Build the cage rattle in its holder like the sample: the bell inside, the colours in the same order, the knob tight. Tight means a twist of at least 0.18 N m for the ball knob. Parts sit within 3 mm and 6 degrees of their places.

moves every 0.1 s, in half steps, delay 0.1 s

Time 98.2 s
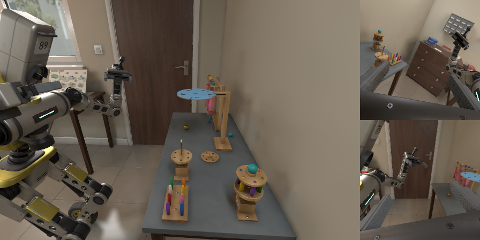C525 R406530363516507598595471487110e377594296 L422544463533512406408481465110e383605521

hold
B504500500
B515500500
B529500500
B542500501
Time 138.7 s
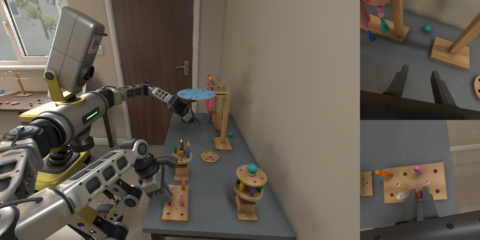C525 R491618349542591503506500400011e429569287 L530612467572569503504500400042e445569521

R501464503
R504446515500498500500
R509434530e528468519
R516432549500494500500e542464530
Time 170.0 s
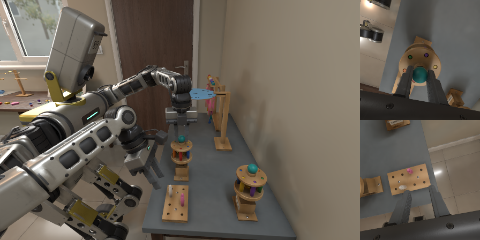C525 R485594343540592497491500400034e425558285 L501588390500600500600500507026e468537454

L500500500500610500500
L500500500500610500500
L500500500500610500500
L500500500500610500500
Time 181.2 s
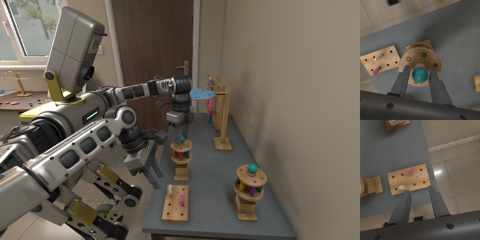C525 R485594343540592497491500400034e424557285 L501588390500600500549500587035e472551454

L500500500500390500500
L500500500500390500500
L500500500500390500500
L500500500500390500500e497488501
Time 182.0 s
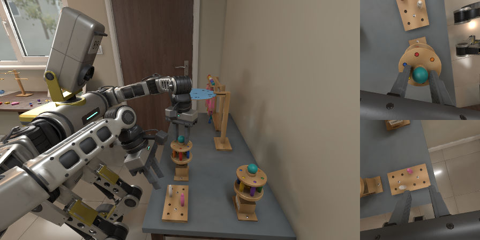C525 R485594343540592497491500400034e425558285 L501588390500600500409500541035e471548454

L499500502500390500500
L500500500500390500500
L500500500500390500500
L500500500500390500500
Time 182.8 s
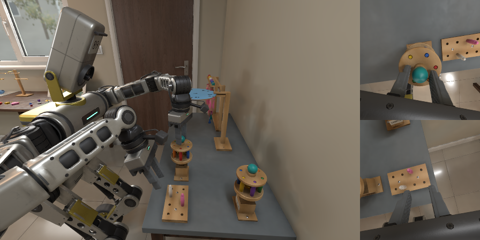C525 R485594343540592497491500400034e425558285 L501588390500600500466500406035e471544455

L500500500500390500500
L500500500500390500500
L500500500500390500500e494482498
L500500500500390500500
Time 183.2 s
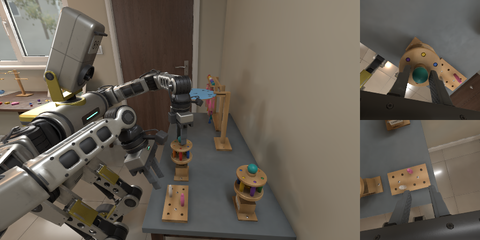C525 R485594343540592497491500400034e425558285 L501588390500600500537500407035e470542455

L500498500500390500500
L500500500500390500500
L500500500500390500500
L500500500500398500500
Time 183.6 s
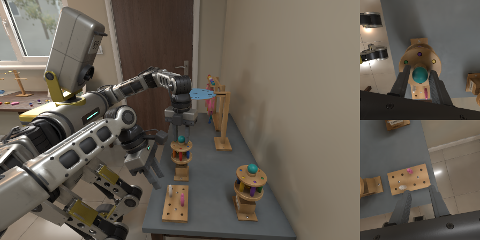C525 R485594343540592497491500400034e425558285 L501588390500600500597500474035e469539454

L500500500500436500500
L500500500500476500500
hold
hold
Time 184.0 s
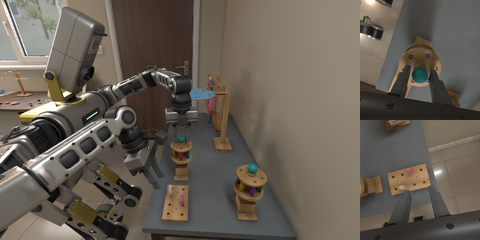C525 R485594343540592497491500400034e425558285 L501588390500600500599500514035e468537454

L500500500500502500465
hold
hold
hold
L500500500500508500500
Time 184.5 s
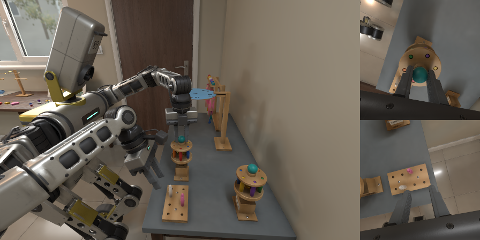C525 R485594343540592497491500400034e425558285 L501588390500600500599500513026e468537454

L500500500500546500500
L500500500500586500500
L500500500500606500500
L500500500500610500500
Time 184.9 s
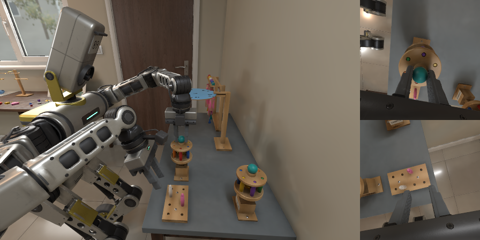C525 R485594343540592497491500400034e425558285 L501588390500600500598500480026e468538454

L500500500500610500500
L500500500500610500500
L500500500500610500500
L500500500500610500500
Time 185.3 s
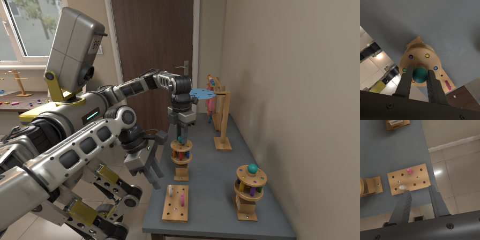C525 R485594343540592497491500400034e425558285 L501588390500600500552500414026e470541455

L500500500500610500500
L500500500500610500500
L500500500500610500500
L500500500500610500500
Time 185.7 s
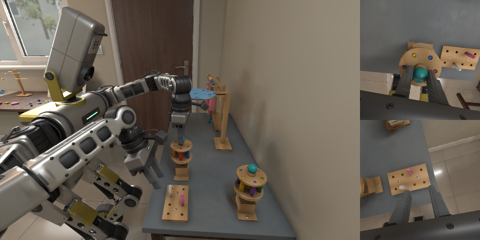C525 R485594343540592497491500400034e425558285 L501588390500600500482500402026e470544455

L500500500500610500500
L500500500500610500500
L500500500500610500500
L500500500500610500500
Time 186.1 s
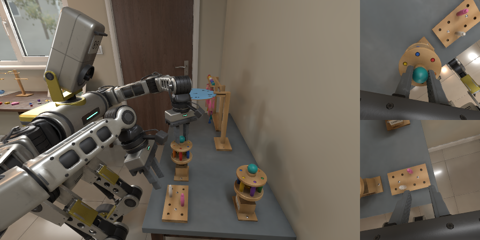C525 R485594343540592497491500400034e425558285 L501588390500600500410500455026e471546455

L500500500500612500500
L500500500500612500500
L500500500500610500500
L500500500500610500500
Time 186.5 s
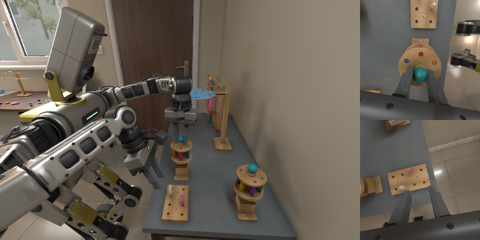C525 R485594343540592497491500400034e425558285 L501588390500600500407500536026e472548454

L500500500500610500500
L500500500500610500500
L500500500500610500500
L500500500500610500500
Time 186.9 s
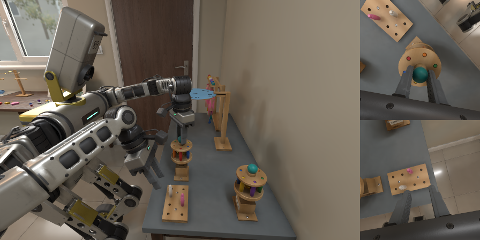C525 R485594343540592497491500400034e425558285 L501588390500600500463500593026e472549454

L500500500500610500500
L500500500500610500500
L500500500500610500500
L500500500500604500500
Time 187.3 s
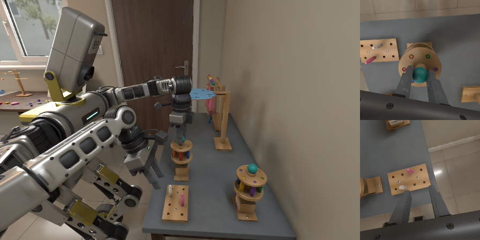C525 R485594343540592497491500400034e425558285 L501588390500600500544500590026e472551454

L500500500500566500500
hold
hold
hold
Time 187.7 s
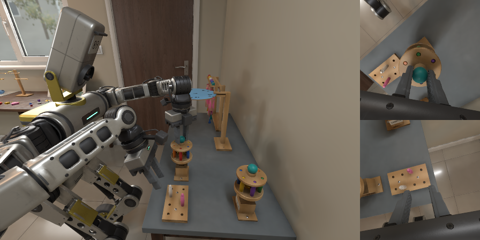C525 R485594343540592497491500400034e425558285 L501588390500600500581500558026e472551454

L500500500500500500510
L500500500500500500509
hold
hold
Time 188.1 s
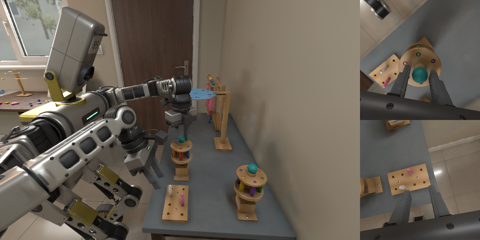C525 R485594343540592497491500400034e425558285 L501588390500600500581500558035e472551454

L500500500500476500500
L500500500500432500500
L500500500500402500500
L500500500500394500500
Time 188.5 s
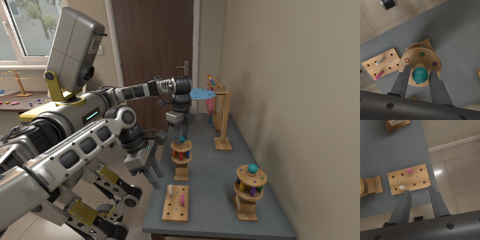C525 R485594343540592497491500400034e425558285 L501588390500600500566500576035e472551454

L500500500500392500500
L500500500500392500500
L500500500500392500500
L500500500500392500500
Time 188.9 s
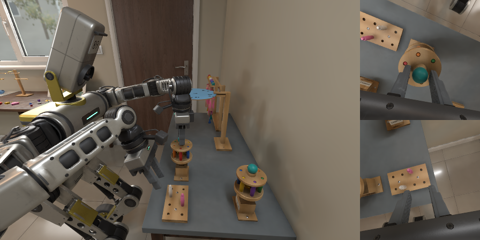C525 R485594343540592497491500400034e425558285 L501588390500600500481500598035e472550454

L500500500500392500500e497488505
L500500500500392500500
L500500500500392500500
L500500500500392500500
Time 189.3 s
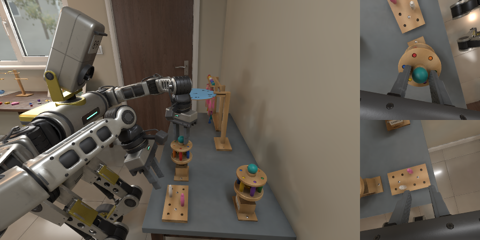C525 R485594343540592497491500400034e425557285 L501588390500600500416500554035e472548454

L500500500500392500500
L500500500500392500500
L502500501500392500500
L500500500500394500500
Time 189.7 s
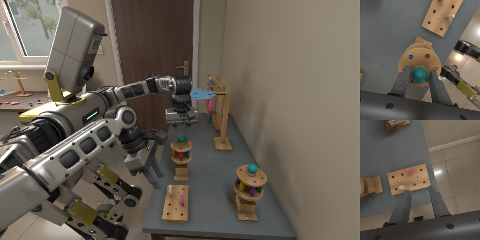C525 R485594343540592497491500400034e425557285 L501588390500600500403500476035e471547454

L500500500500394500500
L500500500501392498500
L500500500501392498500
L498500499500392500500
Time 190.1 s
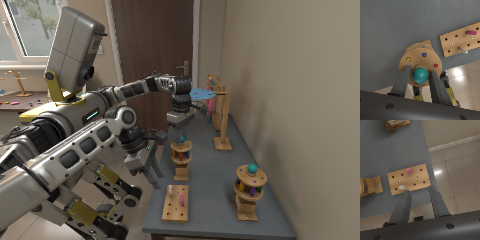C525 R485594343540592497491500400034e424557285 L501588390500600500442500419035e471545455

L500500500500416500500
L502500501500458500500
hold
hold
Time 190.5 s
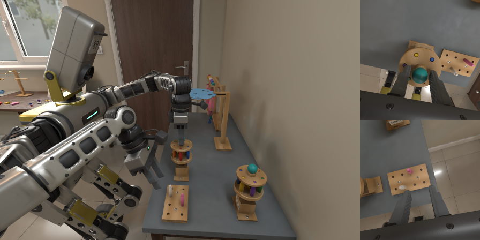C525 R485594343540592497491500400034e424557285 L501588390500600500497500400035e470544455

L500500500500502500465
hold
hold
hold
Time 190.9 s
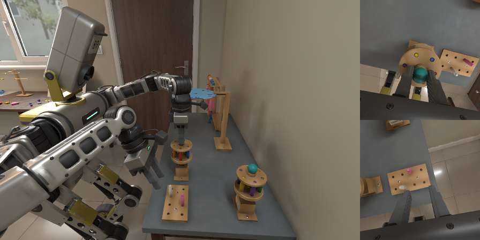C525 R485594343540592497491500400034e424557285 L501588390500600500497500400026e470544455

L500500500500506500500
L500500500500542500500
L500500500500580500500
L500500500500596500500
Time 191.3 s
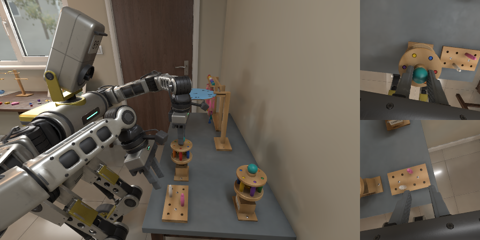C525 R485594343540592497491500400034e424557285 L501588390500600500475500403026e471544455

L500500500500598500500
L499500502500600500500
L499500502500600500500
L500500500500600500500
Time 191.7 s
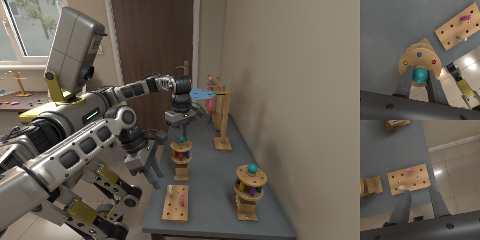C525 R485594343540592497491500400034e424557285 L501588390500600500416500446026e471546455

L500500500500600500500
L500500500500600500500
L500500500500600500500
L500500500500600500500
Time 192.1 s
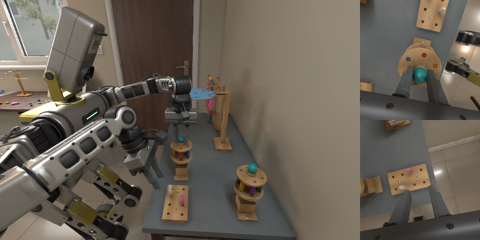C525 R485594343540592497491500400034e424557285 L501588390500600499401500517026e472548455

L500500500500602500500
L500500500500602500500
L500498500500602500500
L500500500500602500500
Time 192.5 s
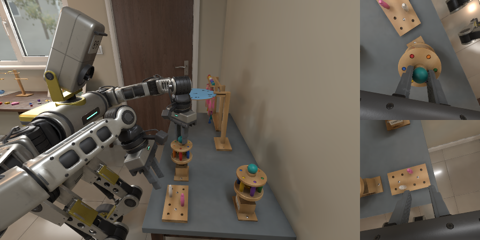C525 R485594343540592497491500400034e424557285 L501588390500600500439500579026e472549454

L500500500500596500500
L500500500500560500500
L500500500500522500500
hold
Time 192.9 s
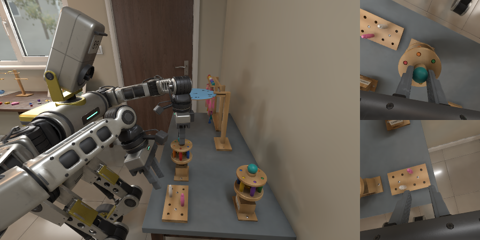C525 R485594343540592497491500400034e425557285 L501588390500600500489500599025e472550454

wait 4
L497500501
hold
hold
L497500501500502500519
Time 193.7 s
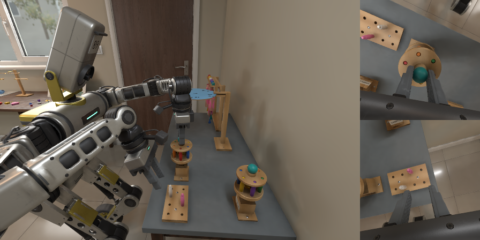C525 R485594343540592497491500400034e425557285 L501588390500600500489500599025e472550454

hold
L500500500
hold
L500496500
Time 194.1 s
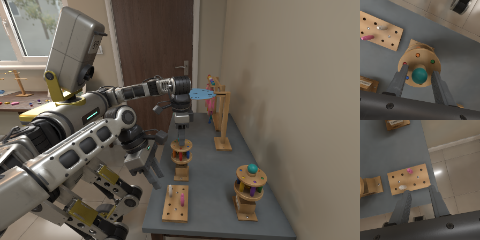C525 R485594343540592497491500400034e424557285 L500588390500600500490500599044e472550454

L500482500
L500464500
L497450501496500495500e488456507
L495442504493500488500e486448522
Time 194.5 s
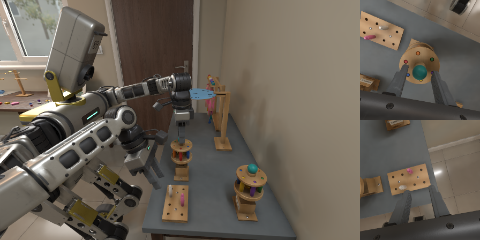C525 R485594343540592497491500400034e425557285 L501584390500600500490500600044e472548454

L493440507489500483500e488460536
L491446506484500480500
L491454506484500480500
L491462506488500482500
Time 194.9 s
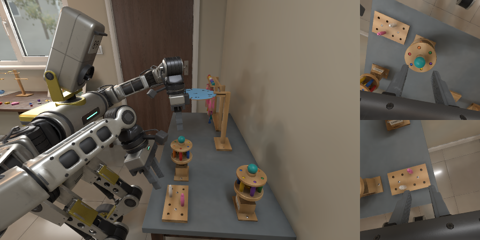C525 R485594343540592497491500400034e424557285 L499572391512599492491509599044e469539460

L495478504
hold
L501500498500500500500
hold
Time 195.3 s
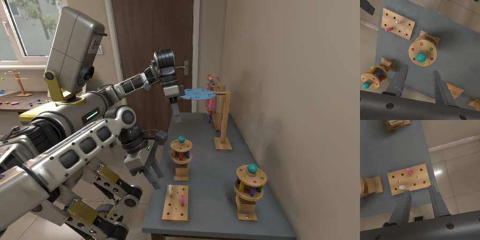C525 R485594343540592497491500400034e424557285 L498567392520597486492516598044e468537465

hold
hold
hold
hold
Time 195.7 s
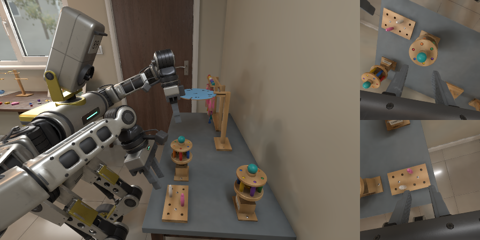C525 R485594343540592497491500400034e424557285 L498567392520597486492516598044e468537465

hold
hold
hold
hold
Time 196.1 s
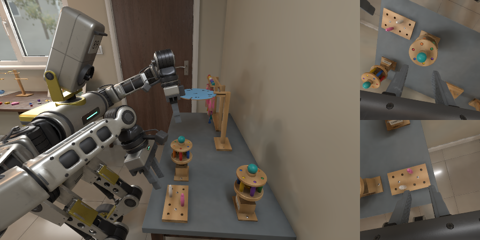C525 R485594343540592497491500400034e424557285 L498567392520597486492516598044e468537465

done
